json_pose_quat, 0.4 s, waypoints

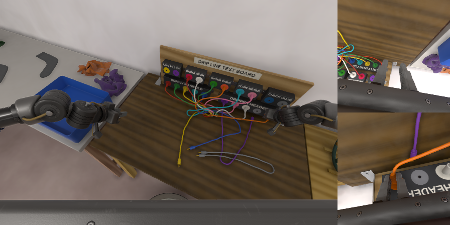R 557 -545 71, 52 -23 -82, 41 91 0, 14. L 517 223 175, 59 -32 -75, 48 88 0, 28. Base. Head 0 54. Camera 119 3 725, 59 0 -81, 0 -100 0
{"right": {"position": [0.557, -0.545, 0.071], "rotation": [0.292, 0.200, 0.933, -0.062], "gripper": 0.014}, "left": {"position": [0.517, 0.223, 0.175], "rotation": [0.346, 0.230, 0.905, -0.088], "gripper": 0.028}, "base": [0.000, 0.000, 0.000], "head": [-0.001, 0.948]}

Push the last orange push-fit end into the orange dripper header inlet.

{"right": {"position": [0.565, -0.549, 0.069], "rotation": [0.302, 0.199, 0.930, -0.067], "gripper": 0.000}, "left": {"position": [0.520, 0.221, 0.174], "rotation": [0.345, 0.230, 0.906, -0.087]}}
